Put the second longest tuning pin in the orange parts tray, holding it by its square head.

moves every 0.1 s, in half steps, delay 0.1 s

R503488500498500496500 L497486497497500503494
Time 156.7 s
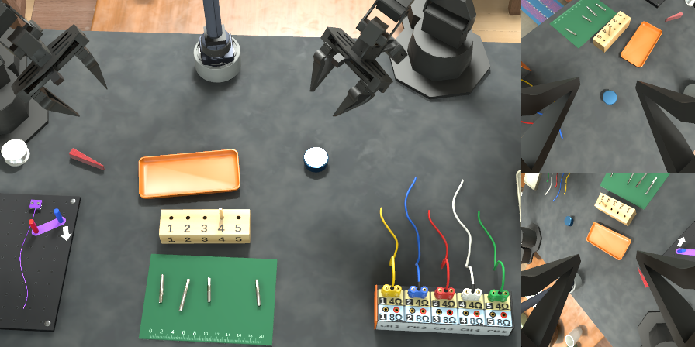C558 R420803474548586484426530439066 L522816482450579466446502584066

L485490484496504504500
L467494465496510507489
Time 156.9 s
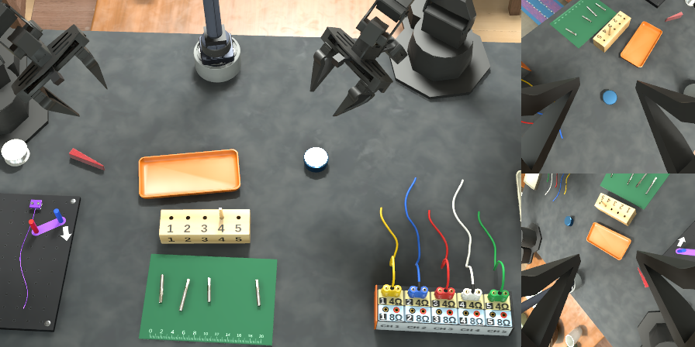C558 R420803474548586484427530439066 L522816482450579466446502584062

L445502441495518509500
R501488499497500497500 L433508422493522510494
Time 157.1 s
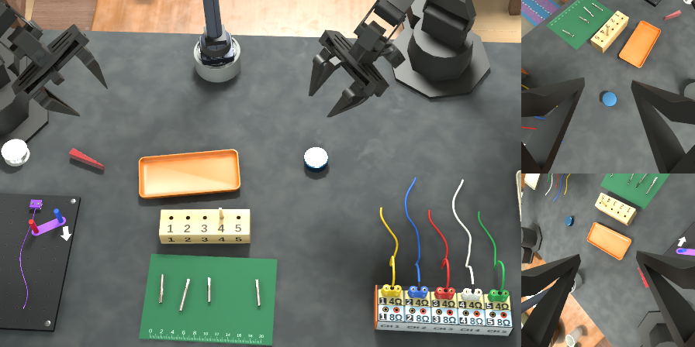C558 R420803474548586484427530439066 L520818480448579468450502586055

L426518413493526510500
L425526410496528510494
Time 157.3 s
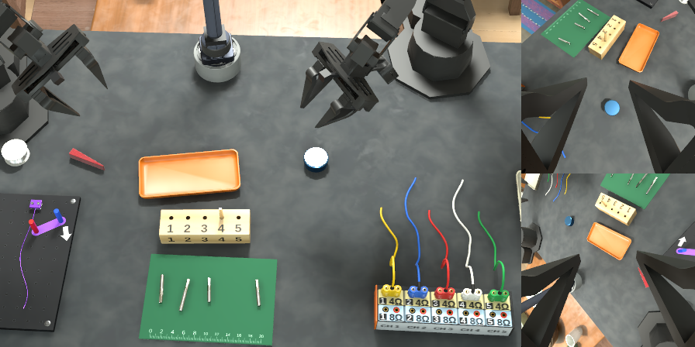C558 R420803474548586484427530439066 L515820475445578471456502590049

L424530408496530510500
L424532408498530509494
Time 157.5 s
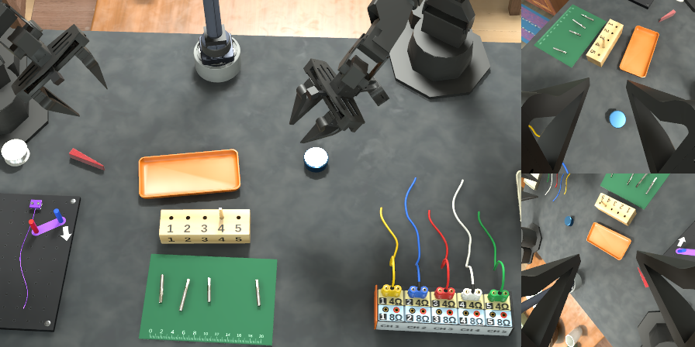C558 R420803474548586484426530439066 L509823469441577476465502594043

L420534413498532509500
L416536417498532509495
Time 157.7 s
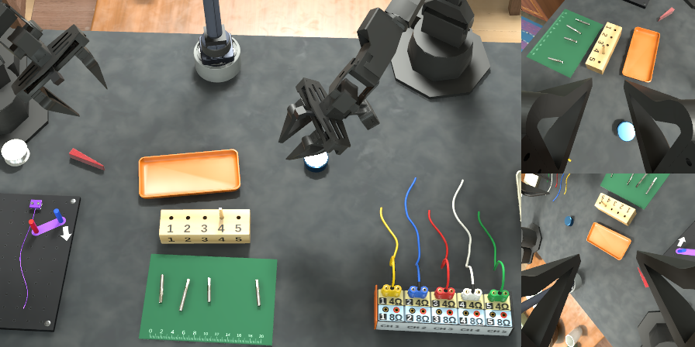C558 R420803474548586484426530439066 L503828462439577482473502596037

L413538429498532509500
L412542439496532510494
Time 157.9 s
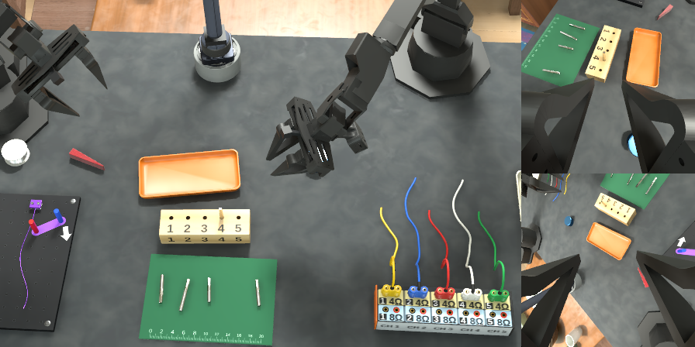C558 R420803474548586484426530439066 L496832457436576488483501598032

L417538454496532510500
L421534468498530509500
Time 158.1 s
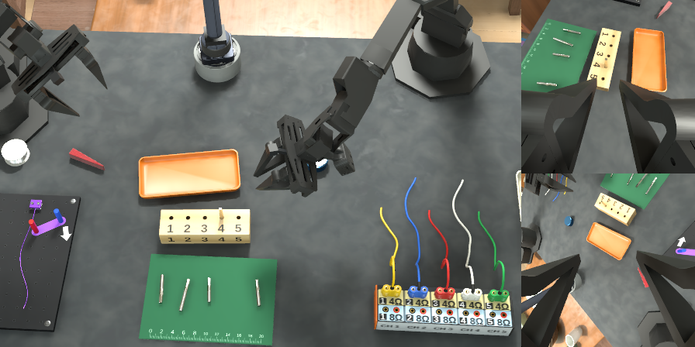C558 R420803474548586484426530439066 L490837452434575494491501600026

L431522483496524507500
L443512494497518506500
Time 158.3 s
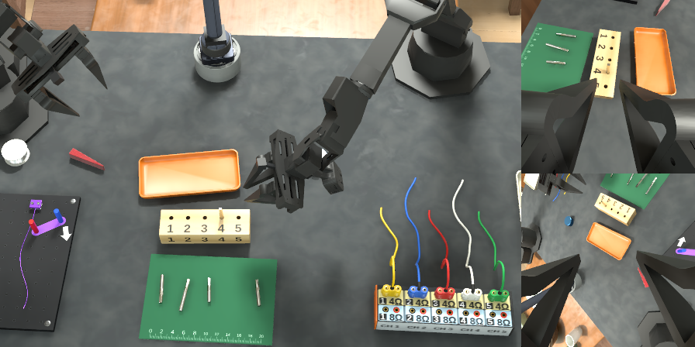C558 R420803474548586484426530439066 L485842449433575499499500600026

L457500496495512506500
L470490497
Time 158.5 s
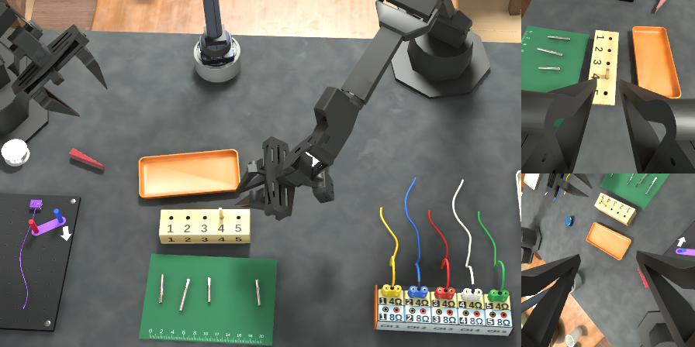C558 R420803474548586484426530439066 L482845449433574502503500600026

L480484495
hold
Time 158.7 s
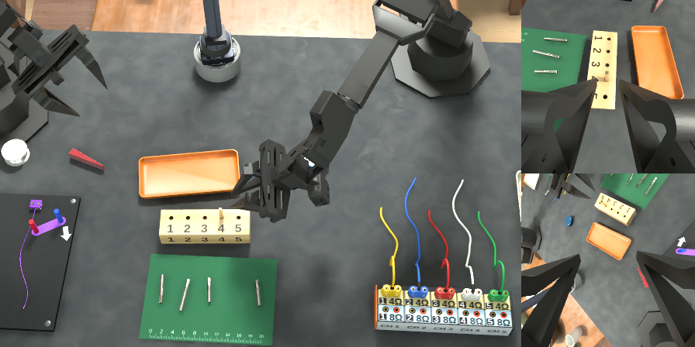C558 R420803474548586484426530439066 L481846449433574503505500600026

hold
hold
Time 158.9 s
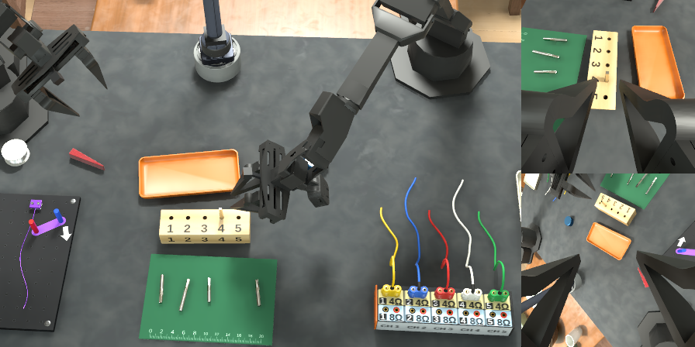C558 R420803474548586484426530439066 L480846449433574503505500600026

L476486494
L466498493
L457510493
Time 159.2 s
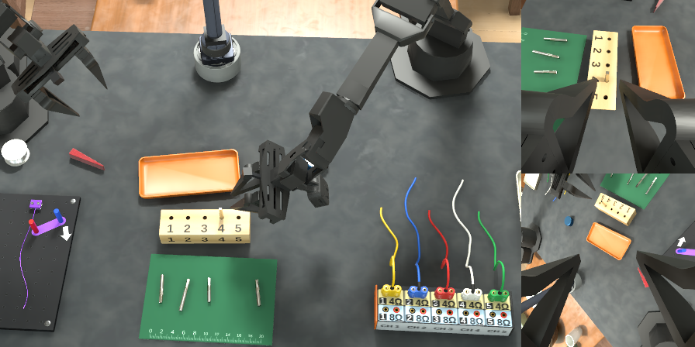C558 R420803474548586484426530439066 L480846449433574503505500600026

L453514495
L455510496
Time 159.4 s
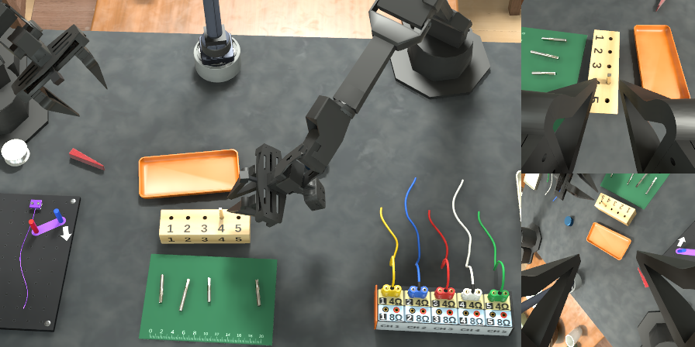C558 R420803474548586484426530439066 L478849449433574503505500600026

L460504496
hold
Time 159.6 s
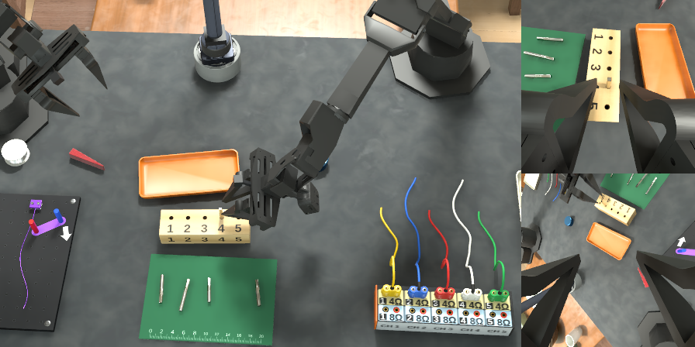C558 R420803474548586484426530439066 L475852449433574503505500600026

L479484497
hold
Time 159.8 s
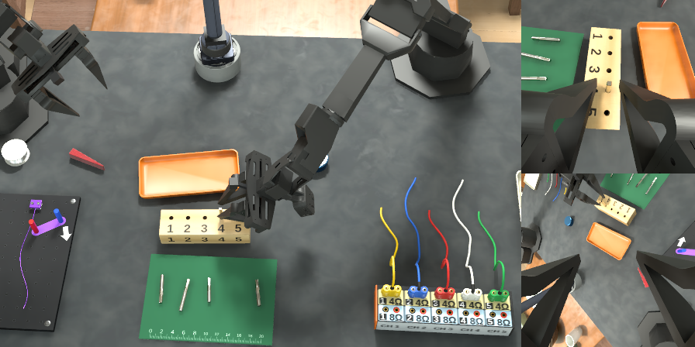C558 R420803474548586484426530439066 L474854449433574503506500600026

hold
L487474496496500504474
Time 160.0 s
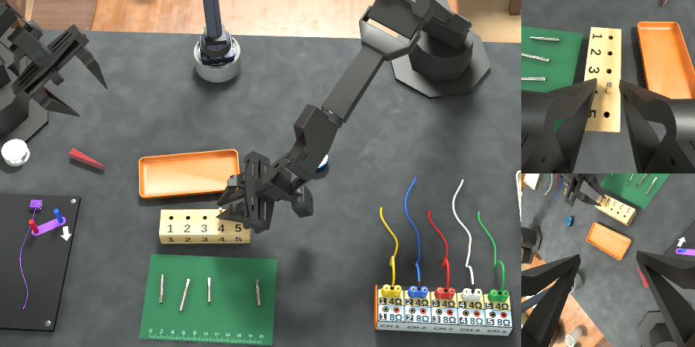C558 R420803474548586484426530439066 L473854449433574503505501600026

hold
hold
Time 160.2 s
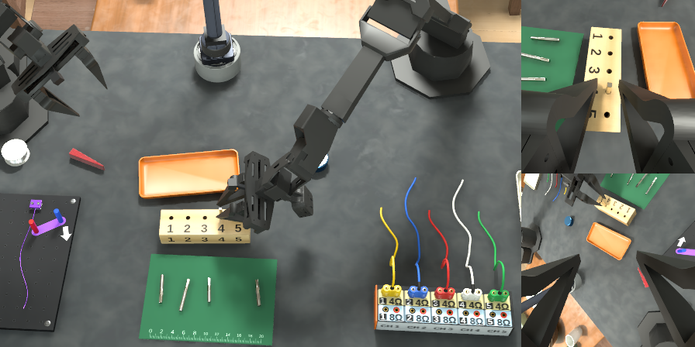C558 R420803474548586484426530439066 L473854449433574503505501600020

hold
hold
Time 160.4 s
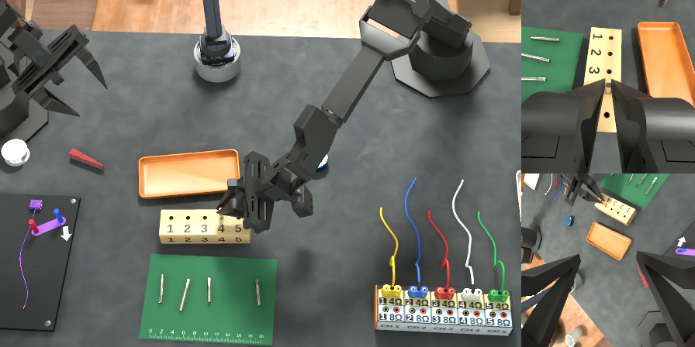C558 R420803474548586484426530439066 L473854449433574503505500600005

hold
L487470496495500506500
L489448498492500506500
L490420499490500507500
L492400500
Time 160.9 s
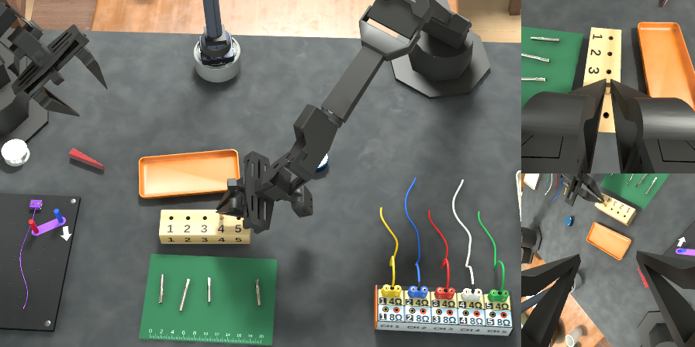C558 R420803474548586484426530439066 L473854449433574503505501600005

L492384500
L490384496
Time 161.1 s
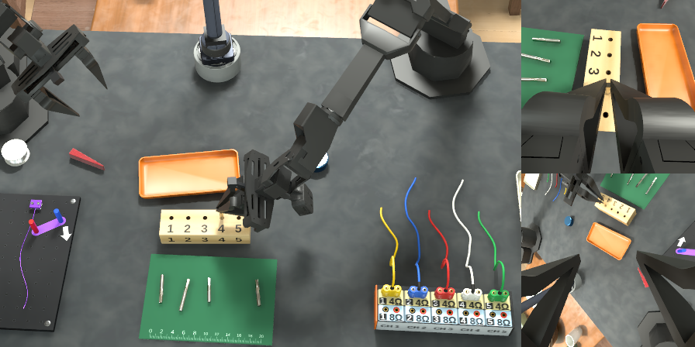C558 R420803474548586484426530439066 L473852449433574503505500600005

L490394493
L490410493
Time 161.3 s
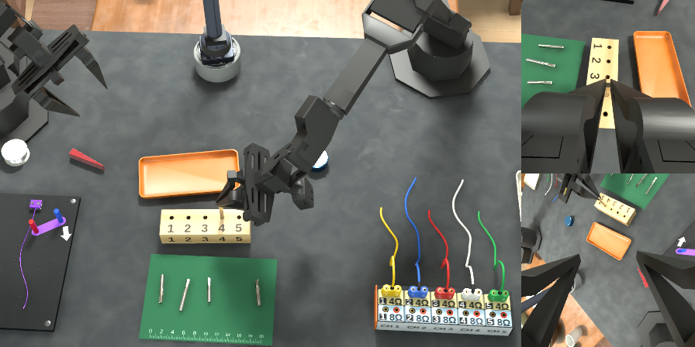C558 R420803474548586484426530439066 L474847449433574503505500600005

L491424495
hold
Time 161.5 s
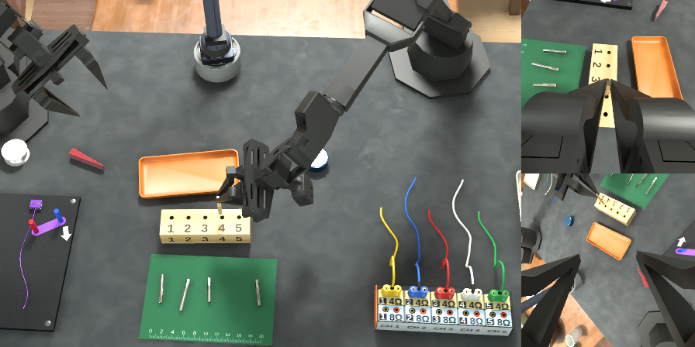C558 R420803474548586484426530439066 L473844449433574503505500600005

hold
L490444505478514507500
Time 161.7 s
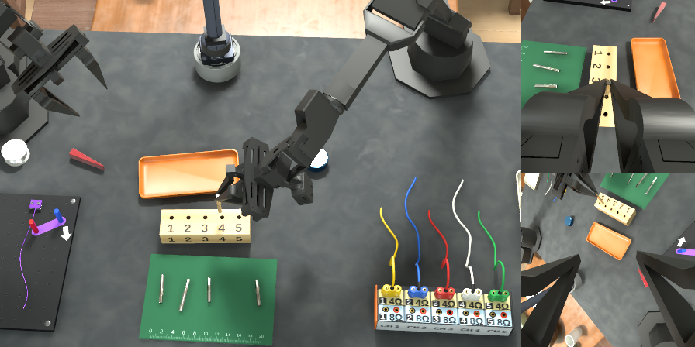C558 R420803474548586484426530439066 L473844449433574503505501600005

L486448515462528506500
L480450528446544505500
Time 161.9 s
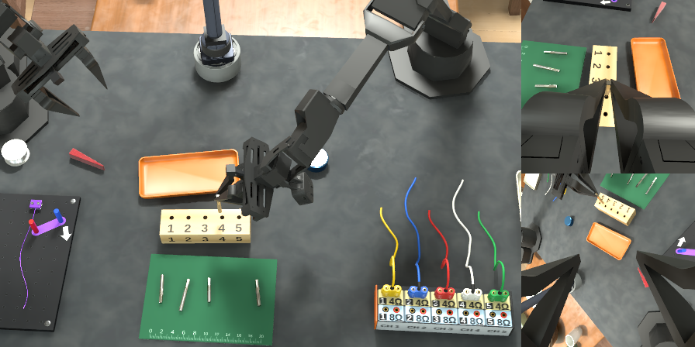C558 R420803474548586484426530439066 L473843449433574503506502600005

L473454541438554503500
L469456548432562503500
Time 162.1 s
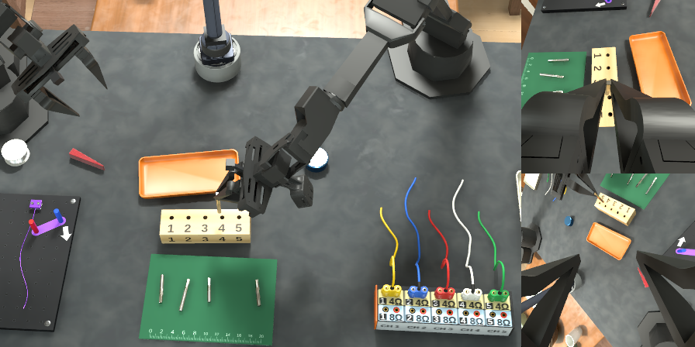C558 R420803474548586484426530439066 L473843450433574501517514598005

L469454548429564503500
L471454547428564502500
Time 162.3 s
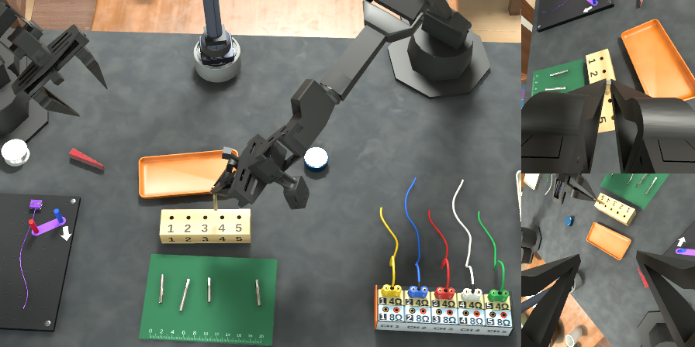C558 R420803474548586484426530439066 L471843453434575500533529590005

L472458545429564500500
L474460544429566500500
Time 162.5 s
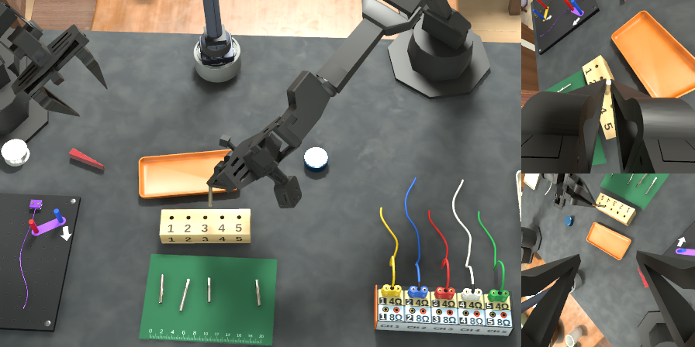C558 R420803474548586484426530439066 L469843457434575499549544575005

L474466544429566500500
L475470542429566500500
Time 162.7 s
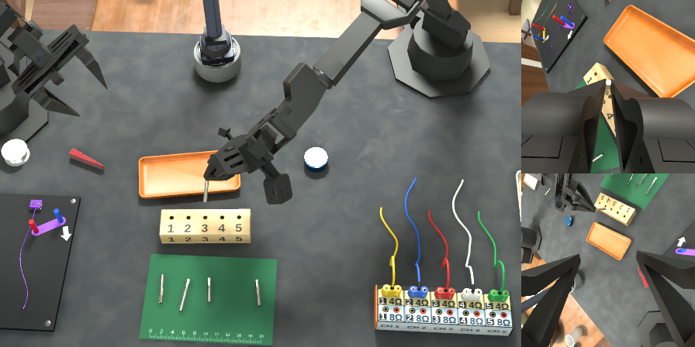C558 R420803474548586484426530439066 L468843460435576497562555556005

L473474541431564499500
L473478541429564497500
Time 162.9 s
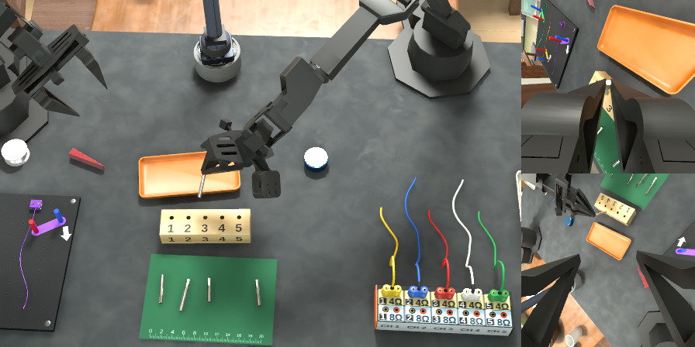C558 R420803474548586484426530439066 L466844463435576496571562532005

L473480541430566496500
L476488538430566496500
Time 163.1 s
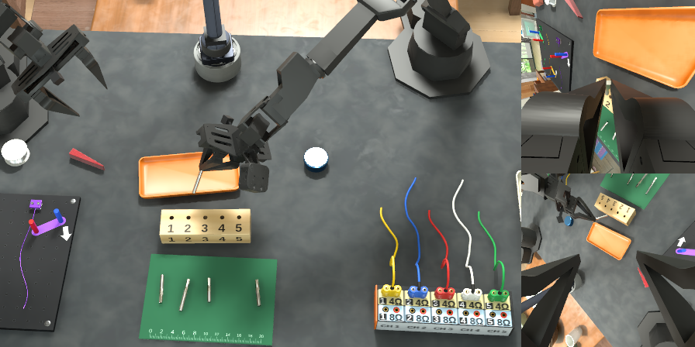C558 R420803474548586484426530439066 L465846466436577494576564508005

L477496534432566494500
L480508528433566493500
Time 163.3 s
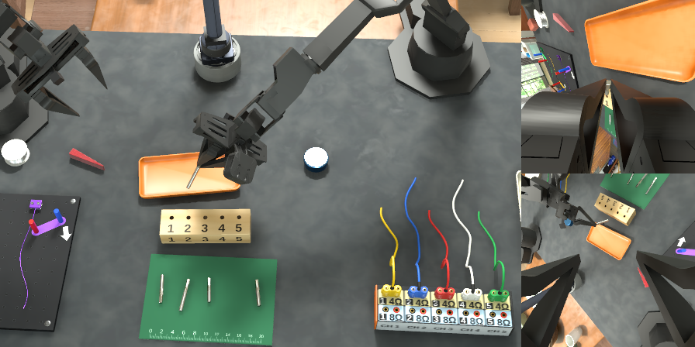C558 R420803474548586484426530439066 L463848470437577492577561481005

L481520526433566490500
L481530523436566487500
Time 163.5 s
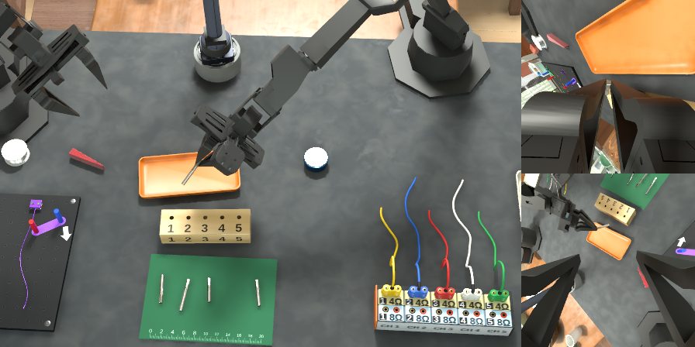C558 R420803474548586484426530439066 L462850472438577490573553457005

L483540522437564486500
L485544519438564484500
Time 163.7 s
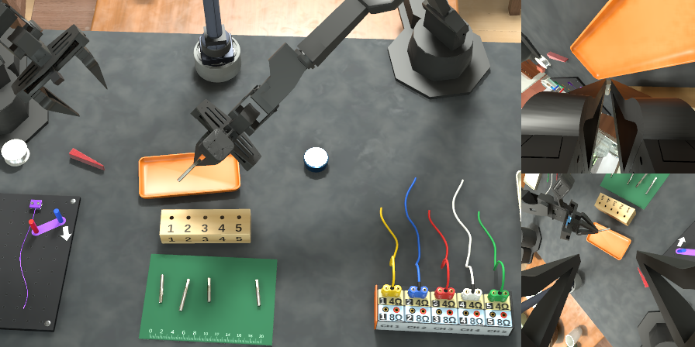C558 R420803474548586484426530439066 L461853473438578487564541435005

L488540513440560486500
L491532510447554487500
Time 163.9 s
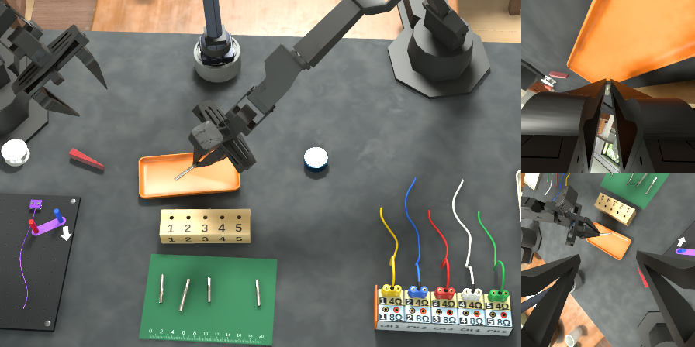C558 R420803474548586484426530439066 L460857475439578486553526419005

L492524506456544489500
L492520506470528494500
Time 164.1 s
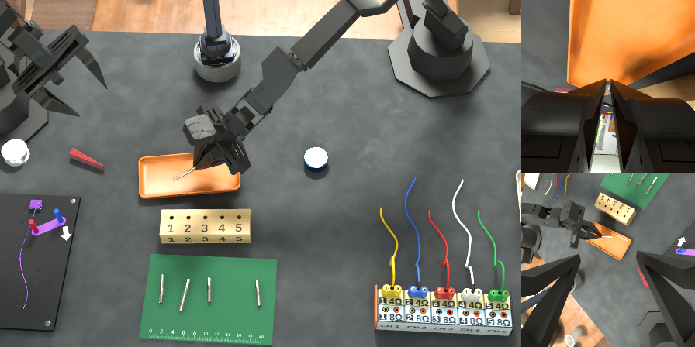C558 R420803474548586484426530439066 L460861476440579483539510409005

L493518505
L493512505
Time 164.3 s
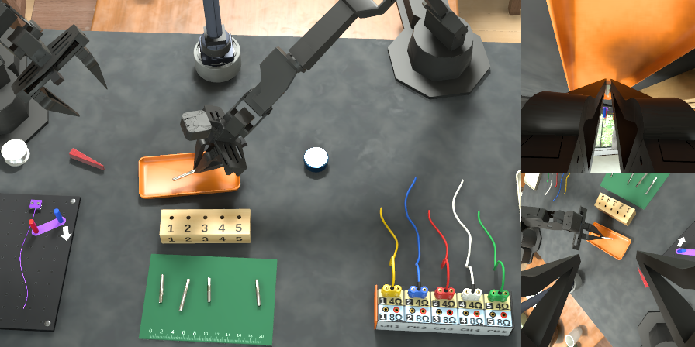C558 R420803474548586484426530439066 L460864476441579481530500405005

L492502506
hold
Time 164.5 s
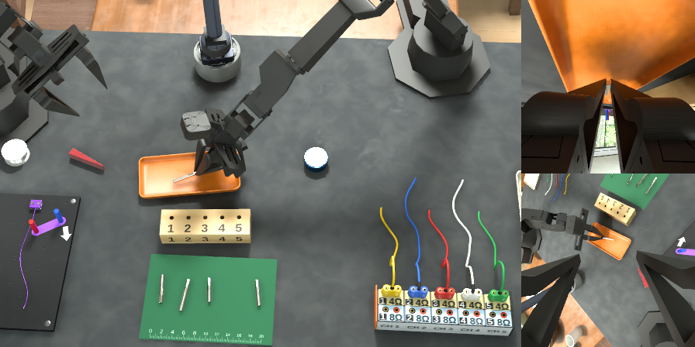C558 R420803474548586484426530439066 L460866476441579481528498404005

L492492506499502501500
hold
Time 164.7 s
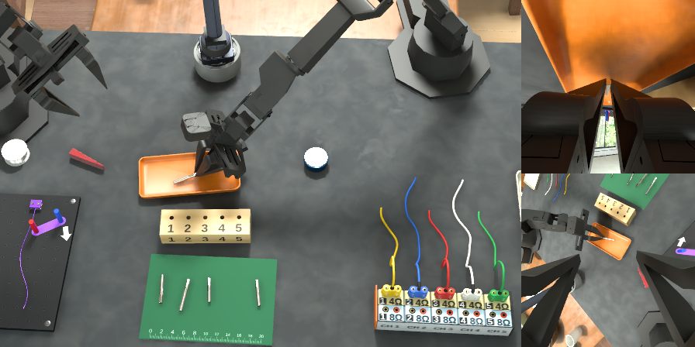C558 R420803474548586484426530439066 L460866476441578480528497404005

hold
L492488503497502503512
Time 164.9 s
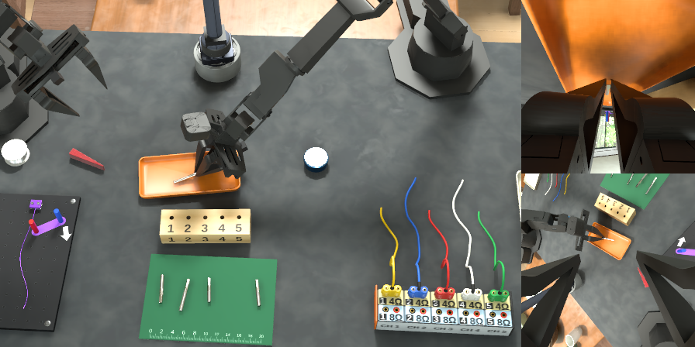C558 R420803474548586484426530439066 L460867476441579481528497404005

hold
hold
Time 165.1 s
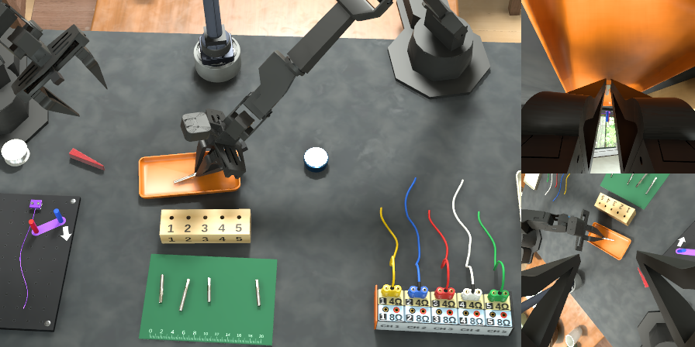C558 R420803474548586484426530439066 L460867476441579481528497404008

hold
L493482502
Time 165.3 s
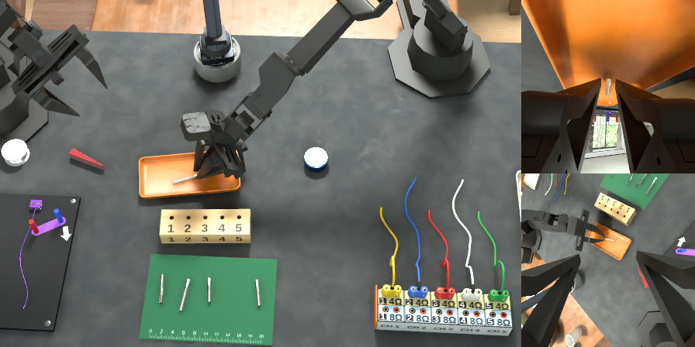C558 R420803474548586484426530439066 L460867476441579481528497404017

L493452502497500503500
L496418499496500504517
L510382495
